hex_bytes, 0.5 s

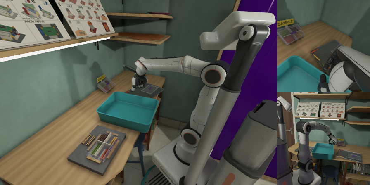R -25 512 923, -25 97 -6, 18 10 98, 2, tips 24 49 155, 25 84 157, 9 62 105, -14 57 94, -30 56 85. Base. Camera 652, 2 49 87, 100 -4 0

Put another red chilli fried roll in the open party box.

4FFCD8A3E70F9EDB99FBA800800800800800800800800800800800800800800800800800800
